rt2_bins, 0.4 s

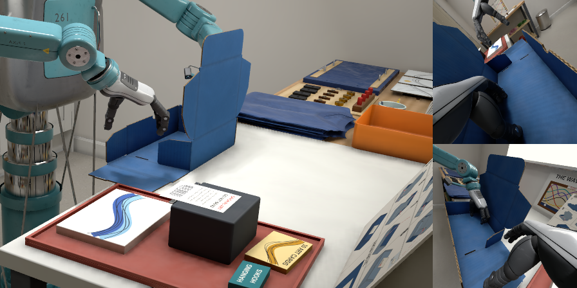R 461 -213 910, -19 35 -92, 85 52 2, 90, tips 15 -6 124, 21 99 125, 4 99 125. L 512 35 817, 0 0 -100, -33 94 0, 64, tips 16 -6 124, 21 -86 125, 4 -85 125. Base. Camera 1071 -1217 1281, -37 87 -32, 90 42 9

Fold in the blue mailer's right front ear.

0 91 113 116 148 135 53 16 128 128 128 128 128 128 128 128 128 128 128 128 128 128 128 86 128 130 128 128 128 128 128 128 128 128 128 128
